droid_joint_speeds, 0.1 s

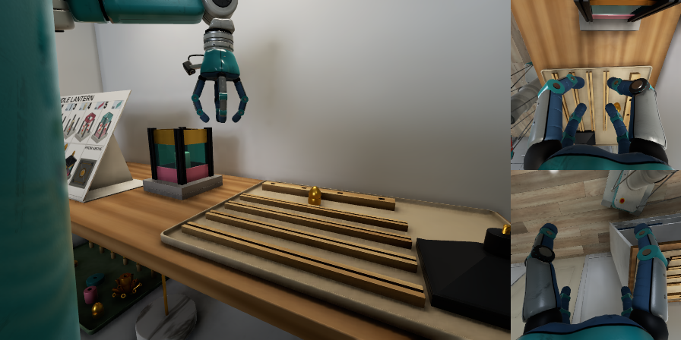R joints 107 78 -68 120 121 -99 10, 354 -246 1051, 0 0 -100, 50 86 0, 126, tips 0 -73 123, 72 0 123, 0 72 123, -72 0 123. L joints 79 103 -63 100 -72 97 84, 391 509 995, 0 0 -100, 42 91 0, 47, tips 0 31 123, 30 0 123, 0 -30 123, -30 0 123. Torso joints 343. Base. Head 51 12. Camera 136 73 986, 61 76 -21, 78 -63 0

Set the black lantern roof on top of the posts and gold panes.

[0.00, -0.01, 0.00, 0.00, 0.00, 0.00, 0.01, 0.00, 0.000, 0.000, 0.000, 0.000, 0.000, 0.000, 0.000, 0.000, 0.000, 0.000, 0.000, 0.000, 0.13, -0.53, 0.03, 0.40, -0.05, -0.09, 0.92, 0.63, 0.000, 0.000, 0.000, 0.000, 0.000, 0.000, 0.000, 0.000, 0.000, 0.000, 0.000, 0.000, 0.000, 0.000, 0.000, 0.00, 0.00, 0.00]
